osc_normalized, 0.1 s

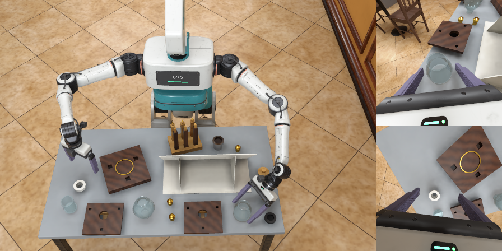R 500 -420 147, 0 0 -100, 44 90 0, 128. L 653 311 38, 39 -59 -71, -83 -55 0, 104. Base. Camera 1439 137 1655, -62 -5 -79, -5 100 -2

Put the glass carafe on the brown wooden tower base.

[0.000, 0.000, 0.000, 0.000, 0.000, 0.000, -1.00, 0.003, -0.002, -0.010, 0.000, 0.000, 0.000, -0.63, 0.000, 0.000, 0.000]
